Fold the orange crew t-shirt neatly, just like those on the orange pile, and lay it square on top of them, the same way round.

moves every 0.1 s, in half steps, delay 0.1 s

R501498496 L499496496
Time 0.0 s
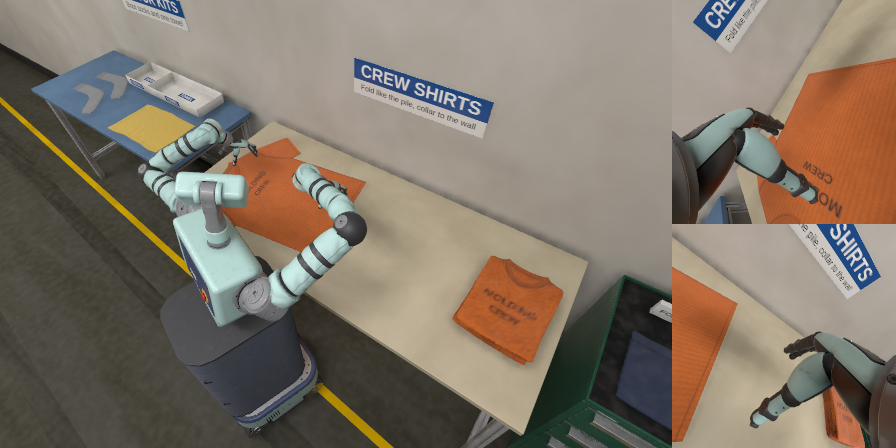C550 R489755490500600500582500558081t513490603i518589604m503590605e504699409 L399761556500600500418500442081t513510603i518411604m503411605e316747521

R508498489500502500500
R519498481500504500500
R531498472500506500500 L500496498
R535500467500508500500
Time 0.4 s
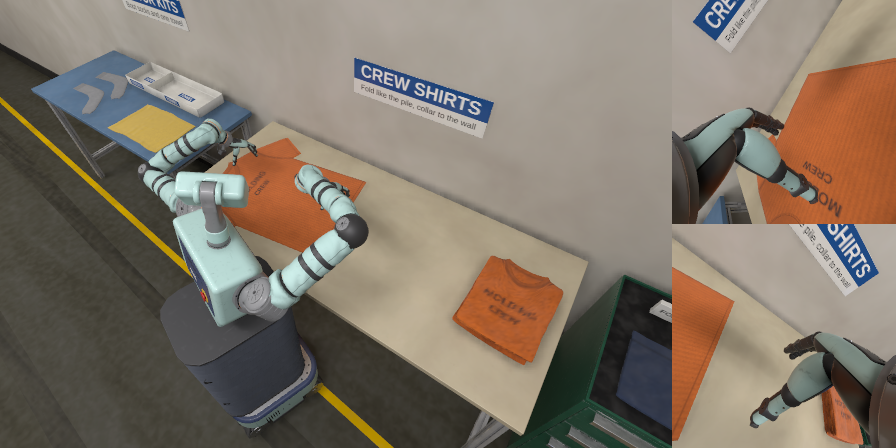C550 R492755487500600500583500556081t513490603i518589604m503590605e505699407 L399761556500600499418500442081t513510603i518411604m503411605e316747521

R538500463500510500500
R542498462500510500500
R547500459500510500500
R549500455500512500500
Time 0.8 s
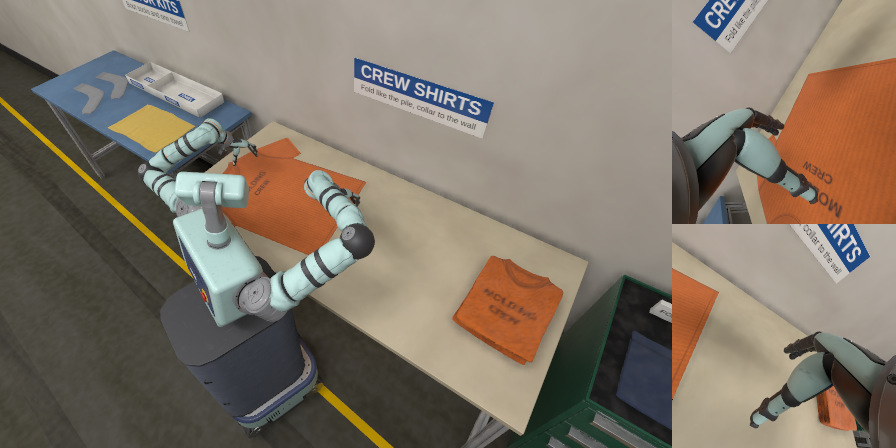C550 R500756480500600500586500551081t513490603i518589604m503590605e508699400 L399761556500600500418500442081t513510603i518411604m503411605e316747521

R552500453500514500500
R554500450500514500500
R558500448500512500500
R560502449498512498500
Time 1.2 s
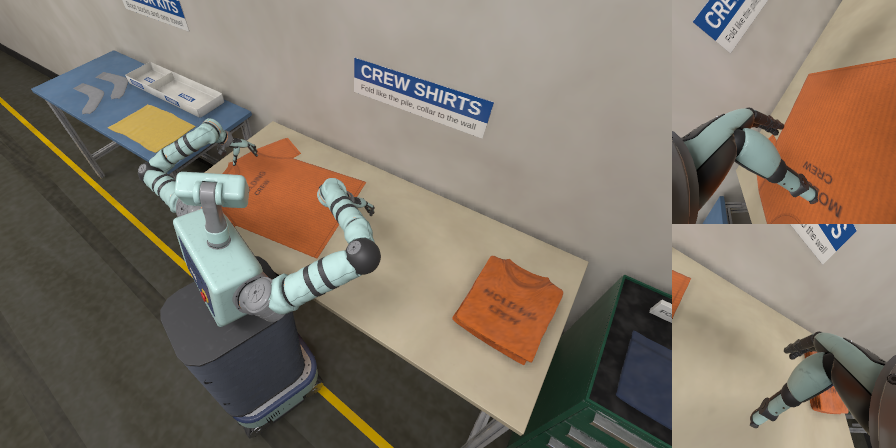C550 R513757469499600501591500541081t513490603i518589604m503590605e512700389 L399761556500600499418500442081t513510603i518411604m503411605e316747521

R561502447498514498500
R563500445500516500500
R565500443500516500500
R566502441500514500500
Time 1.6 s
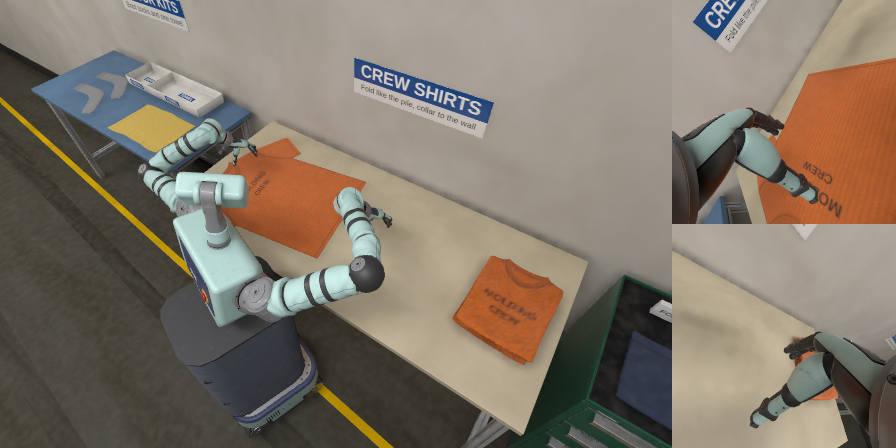C550 R527757457499600500595500531081t513490603i518589604m503590605e513702377 L399761556500600499418500442081t513510603i518411604m503411605e316748521

R566502441500514500500
R563502443498516498500
R563502443498516498500
R565500443500514500500
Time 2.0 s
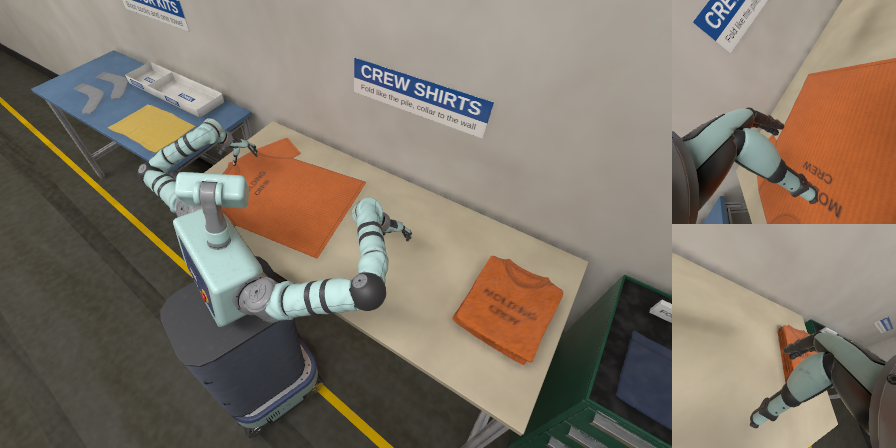C550 R542758445500600500598500520081t513490603i518589604m503590605e513705366 L399761556500600500418500442081t513510603i518411604m503411605e316748521

R565500445500514500500
R561502445500516498500
R558502448500514498500
R556500450500514498500
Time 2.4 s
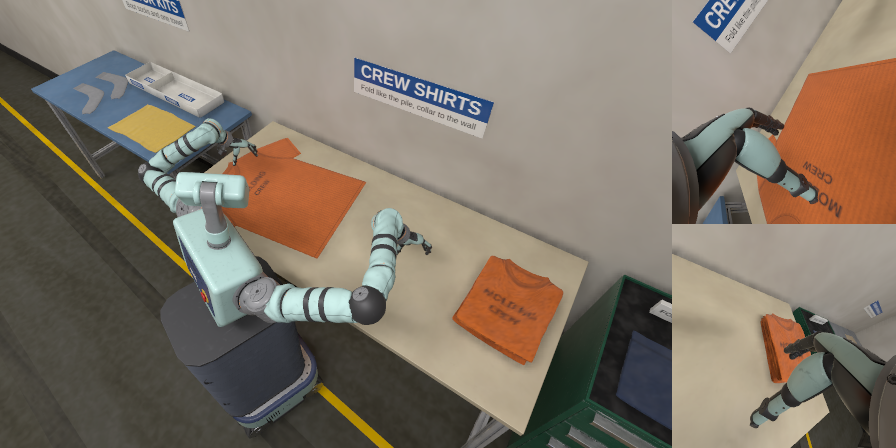C550 R556759433500600500600500509081t513490603i518589604m503590605e513707359 L399761556500600500418500442081t513510603i518411604m503411605e316748521

R554500452500514500500
R551500455500512500500
R549500457500510498500
R545500458500510498500
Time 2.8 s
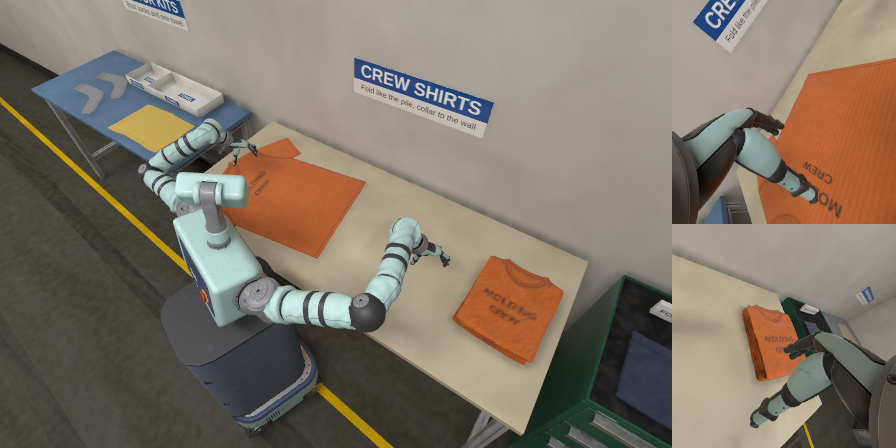C550 R569760423499600500600501499081t513490603i518589604m503590605e513710355 L399761556500600500418500442081t513510603i518411604m503411605e316748521

R542500462498510498500
R538500465498510498500
R535500469500508500500
R531498472500508500500
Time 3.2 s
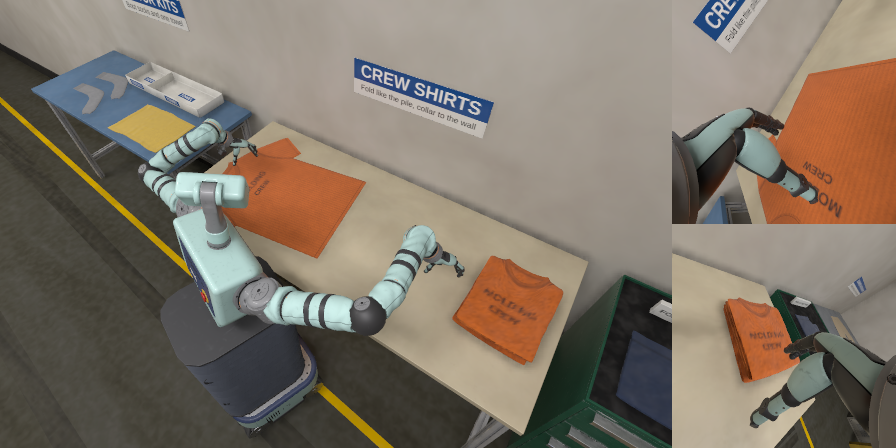C550 R578761414500600500600500491081t513490603i518589604m503590605e513711354 L399761556500600500418500442081t513510603i518411604m503411605e316748521

R519498481
R507498491
hold
hold
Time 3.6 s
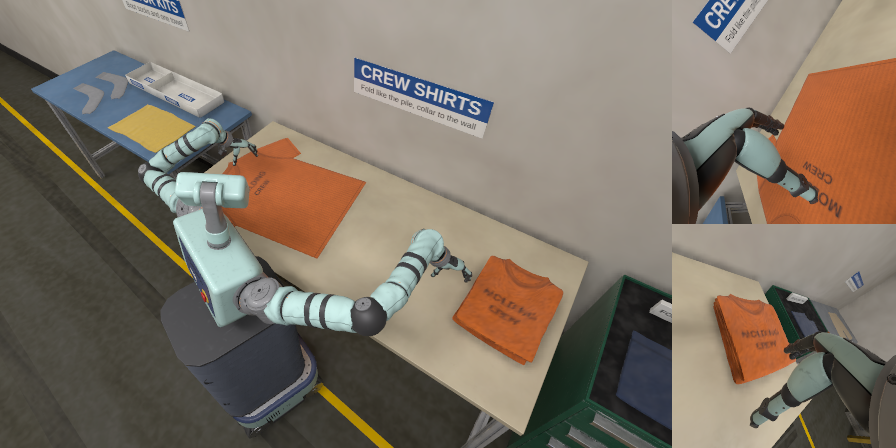C550 R582761411500600500599500489081t513490603i518589604m503590605e513712354 L399761556500600500418500442081t513510603i518411604m503411605e316748521

hold
hold
R498496498
R496494497
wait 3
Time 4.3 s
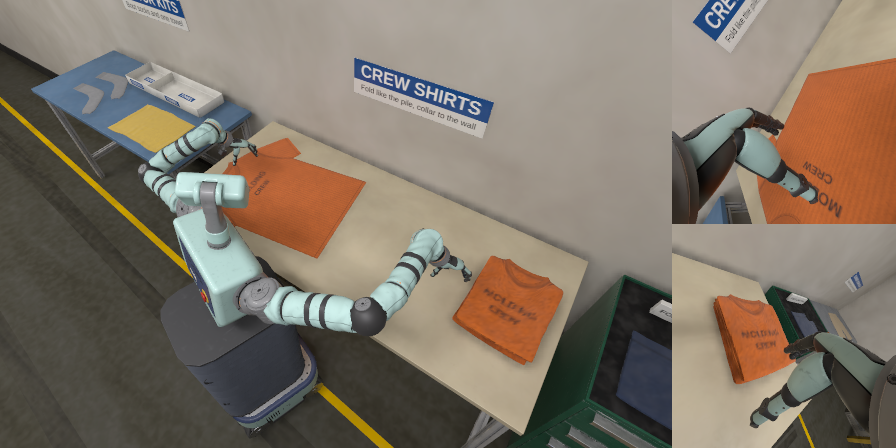C550 R582760411500600500599500489081t513490603i518589604m503590605e513712354 L399761556500600500418500442081t513510603i518411604m503411605e316747521

B499504503
B498513510
B496525519
B493536528
